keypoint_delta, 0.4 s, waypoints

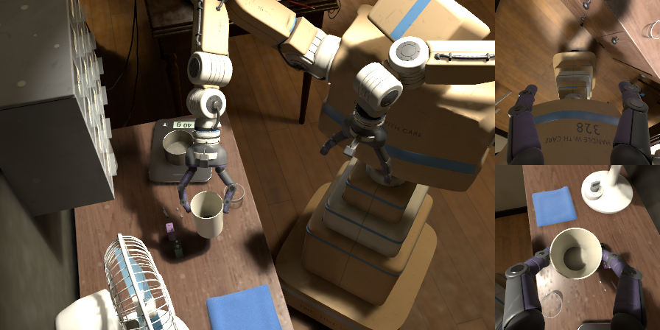R -92 998 617, -2 76 -65, -100 0 3, 66, tips 0 -44 146, 0 39 147. L 237 904 668, 0 100 0, -86 0 51, 126, tips 0 75 146, 0 -74 147. Camera 1148, 0 81 59, 100 0 0

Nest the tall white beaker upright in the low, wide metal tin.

R493475575441499487476499524t500507500i500489499 L500500501499500499499500499
